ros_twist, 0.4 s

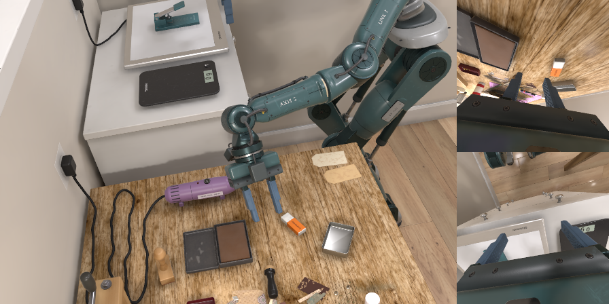R 479 38 985, 0 0 -100, 0 100 0, 110. L 491 664 812, -13 56 -82, -97 -25 -1, 43. Camera 558 1373 1628, -1 -75 -66, -98 12 -12

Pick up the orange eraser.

right_twist: {linear: {x: 0.000, y: 0.000, z: 0.000}, angular: {x: 0.00, y: 0.00, z: 0.00}}
right_gripper: {position: 0.110}
left_twist: {linear: {x: -0.032, y: -0.021, z: 0.000}, angular: {x: -0.04, y: -0.02, z: 0.15}}
left_gripper: {position: 0.043}
